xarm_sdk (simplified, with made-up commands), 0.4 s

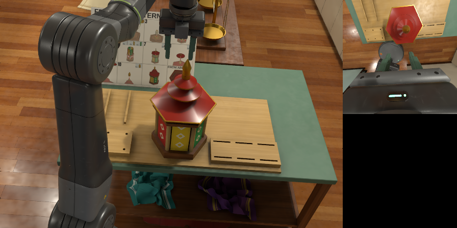R 509 20 431, 0 0 -100, 48 -88 0, 50. Base. Camera -237 -355 1039, 63 32 -71, 51 -86 6
arm.set_servo_cartesian([508.7, 20.3, 431.3, 179.9, 0.1, 28.5])
arm.set_gripper_position(387)
base.move(0.0, 0.0, 0.0)

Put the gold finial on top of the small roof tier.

arm.set_servo_cartesian([484.1, 19.5, 435.6, 180.0, 0.3, 28.5])
base.move(-0.1, 0.1, 0.0)
